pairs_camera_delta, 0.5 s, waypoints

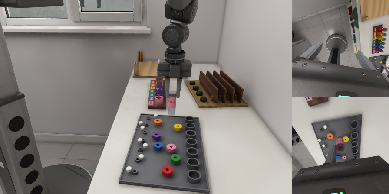R 96 -12 794, 0 91 42, 100 2 -6, 26. L -295 -492 1182, 0 91 42, 85 22 -47, 110. Camera 473, 0 -91 -42

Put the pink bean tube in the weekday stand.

R: position x=-34 y=-76 z=+159 rotation rx=+0.0 ry=+0.0 rz=+0.1 grip=-26 | L: position x=+0 y=+0 z=+0
